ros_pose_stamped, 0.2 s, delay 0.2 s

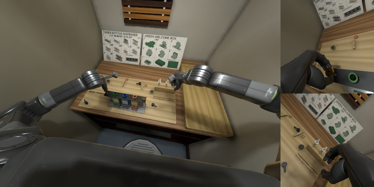R 466 -148 228, 0 0 -100, 98 20 0, 24, tips 14 28 124, 24 66 125, 6 67 125, -10 41 66, -22 39 59. L 412 302 191, 0 0 -100, -85 -53 0, 20, tips 16 -29 124, 24 -64 125, 7 -65 125, -10 -43 56, -22 -41 51. Base. Camera 64 11 690, 56 8 -82, 15 -99 0
right_pose: {position: {x: 0.4657, y: -0.1482, z: 0.2276}, orientation: {x: 0.631, y: 0.776, z: -0.001, w: 0.002}}
right_gripper: {position: 0.0238}
right_thumb: {thumb_x: 0.0145, thumb_y: 0.0278, thumb_z: 0.1238}
right_index: {index_x: 0.0238, index_y: 0.0663, index_z: 0.1251}
right_middle: {middle_x: 0.0061, middle_y: 0.0667, middle_z: 0.1253}
right_ring: {ring_x: -0.0099, ring_y: 0.0406, ring_z: 0.0655}
right_little: {little_x: -0.0218, little_y: 0.0386, little_z: 0.0594}
left_pose: {position: {x: 0.4117, y: 0.3020, z: 0.1908}, orientation: {x: -0.873, y: 0.487, z: 0.000, w: 0.001}}
left_gripper: {position: 0.0203}
left_thumb: {thumb_x: 0.0156, thumb_y: -0.0292, thumb_z: 0.1242}
left_index: {index_x: 0.0239, index_y: -0.0644, index_z: 0.1252}
left_middle: {middle_x: 0.0065, middle_y: -0.0647, middle_z: 0.1249}
left_ring: {ring_x: -0.0105, ring_y: -0.0433, ring_z: 0.0557}
left_little: {little_x: -0.0219, little_y: -0.0415, little_z: 0.0508}
base: {forward: 0.0000, left: 0.0000, turn_left: 0.000}

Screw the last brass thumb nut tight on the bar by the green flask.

right_gripper: {position: 0.0241}
right_thumb: {thumb_x: 0.0141, thumb_y: 0.0276, thumb_z: 0.1239}
right_index: {index_x: 0.0243, index_y: 0.0661, index_z: 0.1251}
right_middle: {middle_x: 0.0063, middle_y: 0.0672, middle_z: 0.1254}
right_ring: {ring_x: -0.0099, ring_y: 0.0406, ring_z: 0.0656}
right_little: {little_x: -0.0213, little_y: 0.0387, little_z: 0.0588}
left_pose: {position: {x: 0.4097, y: 0.3047, z: 0.1681}, orientation: {x: -0.873, y: 0.487, z: 0.000, w: 0.001}}
left_gripper: {position: 0.0054}
left_thumb: {thumb_x: 0.0164, thumb_y: -0.0394, thumb_z: 0.1216}
left_index: {index_x: 0.0232, index_y: -0.0599, index_z: 0.1241}
left_middle: {middle_x: 0.0062, middle_y: -0.0599, middle_z: 0.1231}
left_ring: {ring_x: -0.0107, ring_y: -0.0436, ring_z: 0.0554}
left_little: {little_x: -0.0215, little_y: -0.0415, little_z: 0.0508}
base: {forward: -0.0002, left: 0.0002, turn_left: 0.000}
